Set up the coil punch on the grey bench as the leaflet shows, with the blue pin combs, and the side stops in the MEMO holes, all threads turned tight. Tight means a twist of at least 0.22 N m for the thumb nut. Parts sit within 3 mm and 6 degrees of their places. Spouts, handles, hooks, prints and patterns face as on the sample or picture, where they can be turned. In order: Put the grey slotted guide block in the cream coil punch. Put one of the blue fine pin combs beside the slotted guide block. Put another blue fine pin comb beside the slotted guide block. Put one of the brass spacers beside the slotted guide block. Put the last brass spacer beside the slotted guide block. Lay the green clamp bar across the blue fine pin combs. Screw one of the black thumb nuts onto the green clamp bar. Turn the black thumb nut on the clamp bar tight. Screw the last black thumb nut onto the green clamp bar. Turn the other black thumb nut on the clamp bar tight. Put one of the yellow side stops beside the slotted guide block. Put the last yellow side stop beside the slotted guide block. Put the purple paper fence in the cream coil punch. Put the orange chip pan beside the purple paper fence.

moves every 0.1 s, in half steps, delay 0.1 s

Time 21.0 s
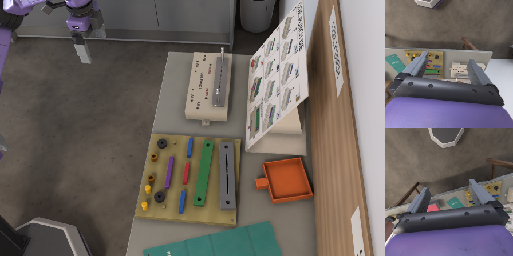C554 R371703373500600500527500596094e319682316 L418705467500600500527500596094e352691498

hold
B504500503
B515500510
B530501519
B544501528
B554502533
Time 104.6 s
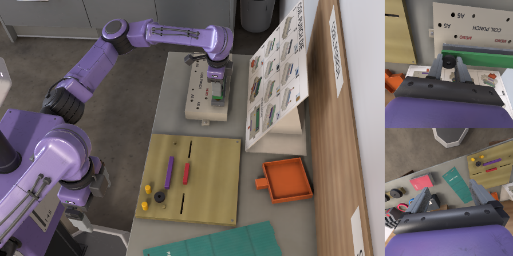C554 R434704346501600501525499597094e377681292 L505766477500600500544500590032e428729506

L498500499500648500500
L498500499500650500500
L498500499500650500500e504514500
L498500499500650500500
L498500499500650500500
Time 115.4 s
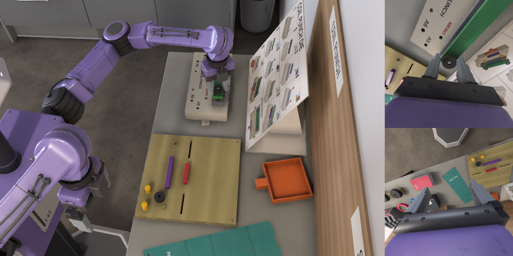C554 R434704346501600501525499597094e377681292 L504767477500600500585500553041e428730506

L500500500500352500500
L500498500500352500500e498492499
L500500500500352500500
L500500500500350500500
L500500500499350502500
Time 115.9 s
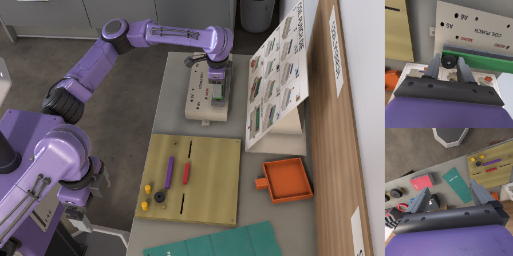C554 R434704346501600501525499597094e377681293 L505767477500600500493500600041e427728506

L500498500500350500500
L500498500500352500500e498492499
L498498499500352500500
L498500499500378500500
L500500500500424500500
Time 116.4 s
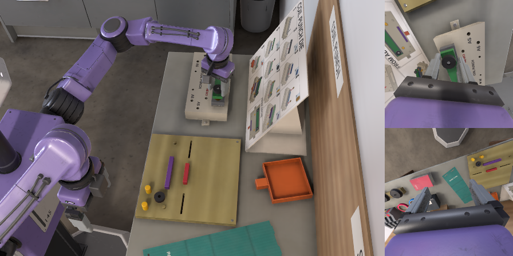C554 R434704346501600501525499597094e377681292 L504767477500600500408500540041e427725506

L500500500500466500500
hold
hold
hold
L500500500500500500460
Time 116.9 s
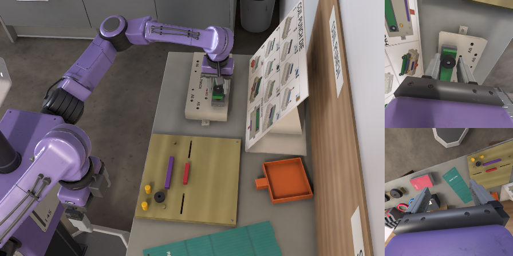C554 R434704346501600501525499597094e377681292 L505767477500600500402500517041e427725505

hold
hold
hold
L498500499500508500500
L498500499500548500500
L498500499500596500500
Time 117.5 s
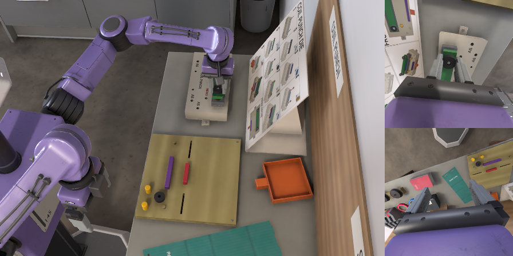C554 R434704346501600501525499597094e377681292 L505767477500600500402500520030e427725505

L498500499500630500500
L498500499500644500500e504516502
L500500500500648500500
L500500500500648500500
L500500500500648500500
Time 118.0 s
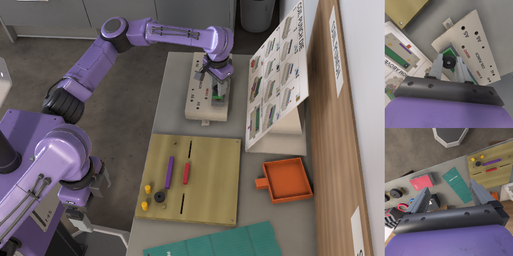C554 R434704346501600501525499597094e377681293 L505767477500600500459500591030e427727506

L498500499500650500500
L498500499500650500500e504516502
L498500499500650500500
L498500499500648500500
L498500499500648500500
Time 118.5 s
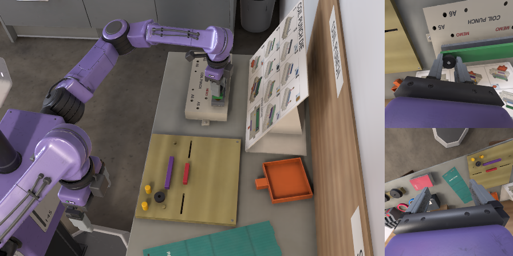C554 R434704346501600501525499597094e377681293 L505767477500600500553500585030e428729506

L498500499499650502500
L498502499499650502500e504514500
L498502499500650500500
L498502499500648500500
L498502499500648500500
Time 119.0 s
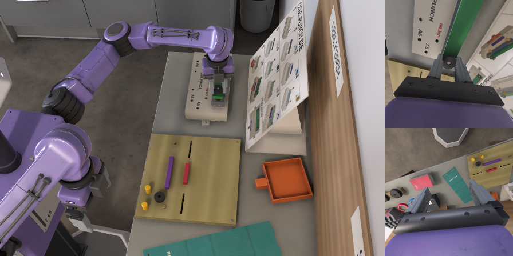C554 R434704346501600501525499597094e377681292 L505767477501600500598500481030e428732506

L498502499499648502500
L498502499500650500500
L498502499500650500500e504516500
L498502499500650500500
L498502499500650500500
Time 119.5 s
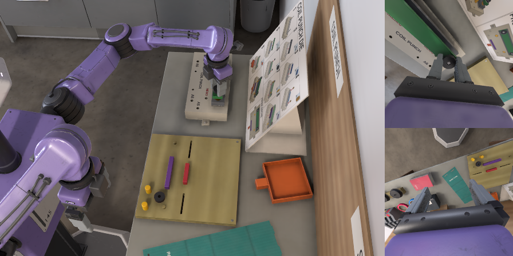C554 R434704346501600501525499597094e377681292 L505767477500600500529500404030e429734506

L498502499500650500500
L498502499500642500500
L498502499500600500500
L498502499500554500500
hold
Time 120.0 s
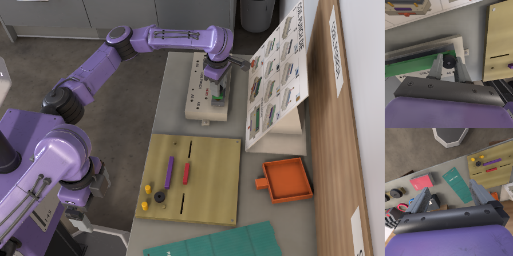C554 R434704346501600501525499597094e377681292 L505767477500600500439500421030e429736506

hold
hold
hold
L498500499500498500511
hold
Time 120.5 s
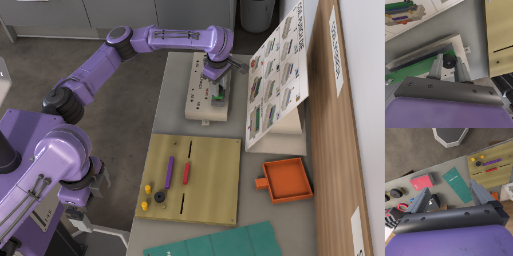C554 R434704346501600501525499597094e377681292 L505767477500600500435500424033e429736506

hold
L500500500500500500500
L500500500500474500500
L500500500500428500500
L500500500500384500500e500498500
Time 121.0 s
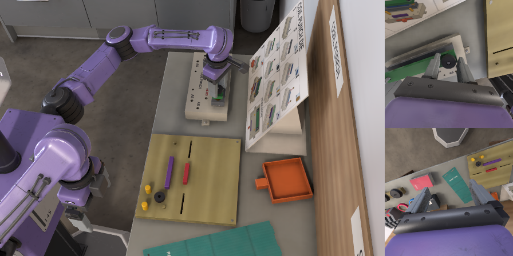C554 R434704346501600501525499597094e377681292 L505767477500600500447500415041e429735506

L500500500500362500500
L500500500500354500500
L500498500500352500500
L498498499500350500500
L498500499500350500500
